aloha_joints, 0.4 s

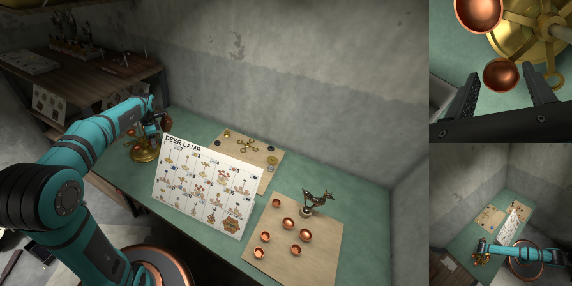R joints -10 -4 112 0 72 60, 592 91 110, 0 0 -100, 77 64 0, 56. Camera -76 -372 805, 72 16 -67, 24 -97 2
[-0.168, -0.076, 1.951, 0.001, 1.265, 1.048, 0.51]

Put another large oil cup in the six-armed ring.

[-0.165, -0.096, 1.844, 0.001, 1.392, 1.058, 0.51]
